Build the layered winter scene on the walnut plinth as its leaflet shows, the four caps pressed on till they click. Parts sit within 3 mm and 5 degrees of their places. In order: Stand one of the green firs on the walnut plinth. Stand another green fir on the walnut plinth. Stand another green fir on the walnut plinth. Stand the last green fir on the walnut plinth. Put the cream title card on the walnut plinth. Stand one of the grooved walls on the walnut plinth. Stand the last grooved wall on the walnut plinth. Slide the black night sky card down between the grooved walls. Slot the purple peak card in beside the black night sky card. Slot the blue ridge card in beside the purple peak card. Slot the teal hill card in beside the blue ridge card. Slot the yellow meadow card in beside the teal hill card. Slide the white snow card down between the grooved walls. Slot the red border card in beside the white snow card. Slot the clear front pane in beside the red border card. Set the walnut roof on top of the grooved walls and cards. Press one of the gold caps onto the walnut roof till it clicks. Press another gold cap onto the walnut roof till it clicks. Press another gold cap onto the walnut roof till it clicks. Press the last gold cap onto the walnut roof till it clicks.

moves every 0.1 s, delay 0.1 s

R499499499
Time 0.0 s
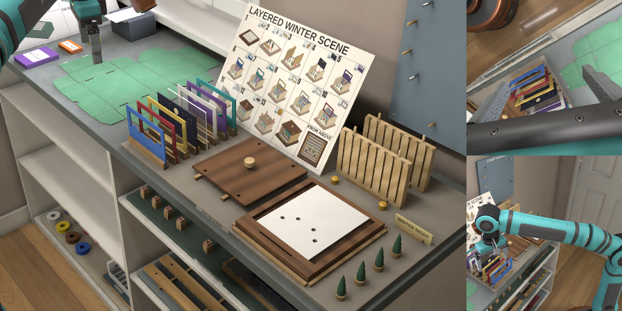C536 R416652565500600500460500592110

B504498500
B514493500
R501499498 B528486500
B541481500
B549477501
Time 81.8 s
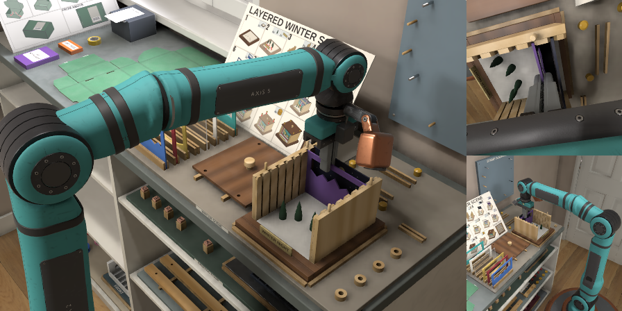C536 R545688500500600500576500565012

hold
R499495500
R499488500
R495477502
R489466505
R476462512
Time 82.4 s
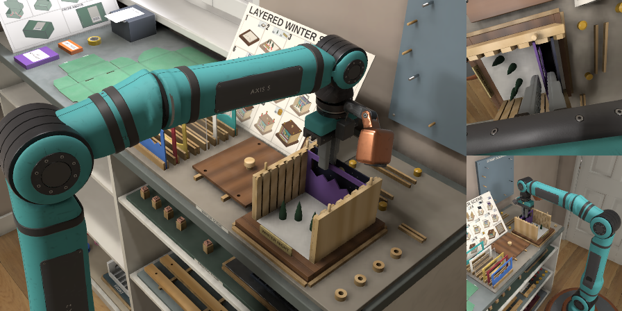C536 R544683501500600500576500565012

R461467520
R448479528500500500510
R441491532
R438500533
R437504533
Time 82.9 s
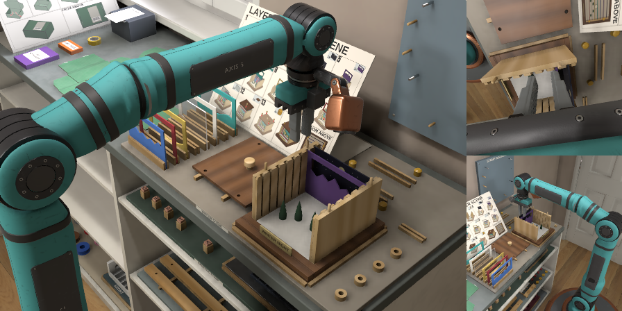C536 R526673511500600499576500565022

R437506532
R437506532
R437506533
R438506533
R438507533
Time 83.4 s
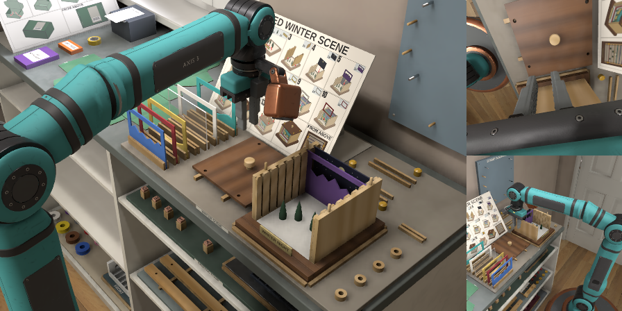C536 R499676525501600499576500565022

R438507533
R437507533
R437506533
R437506533
R437506533
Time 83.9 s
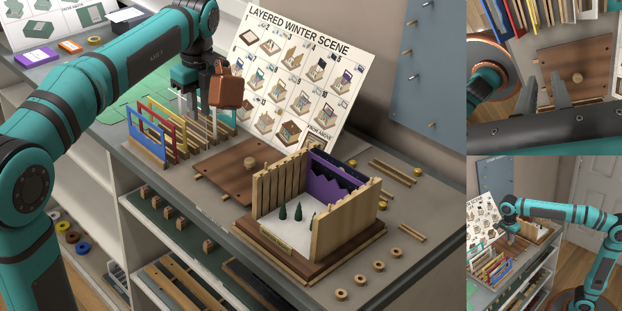C536 R473679540501600499576500565022

R438507532
R440507532
R446508529
R454508524
R466508517
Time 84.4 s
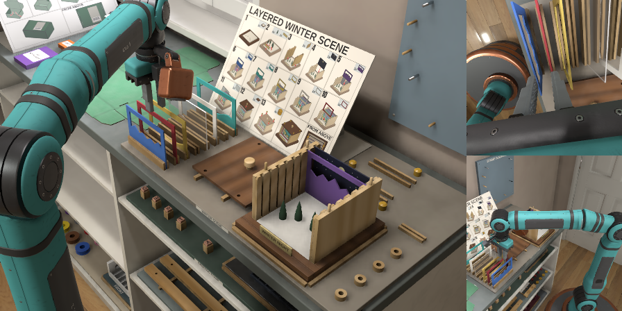C536 R449682552501600499576500565022

R480509510
R491508504
hold
R498501499
hold
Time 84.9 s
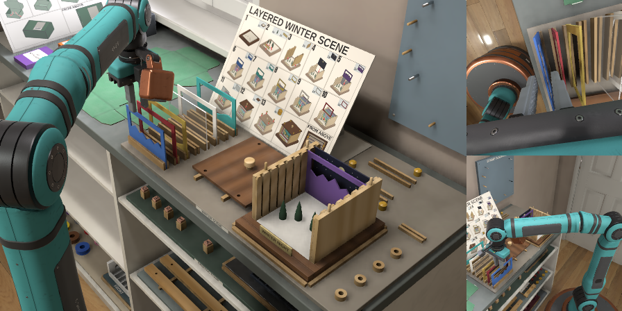C536 R441685557500600499576500565022

hold
hold
R500503499
R500507499
R499513499
R499517499
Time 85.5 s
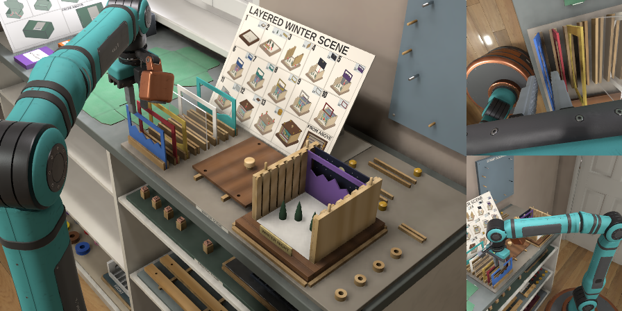C536 R440687557500600500576500565022

R499516499
R500512499
hold
hold
R499499499501500500500
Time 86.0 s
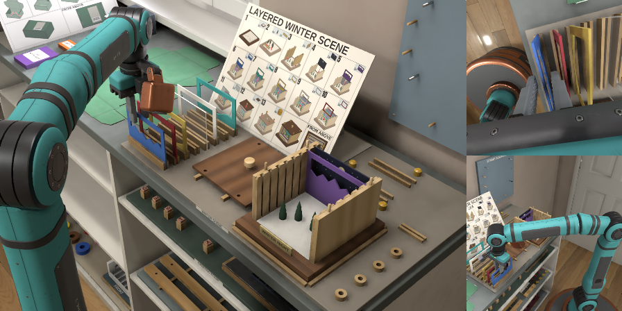C536 R440693557500600499576500565022

R499499499501500500478
hold
hold
hold
R500498499
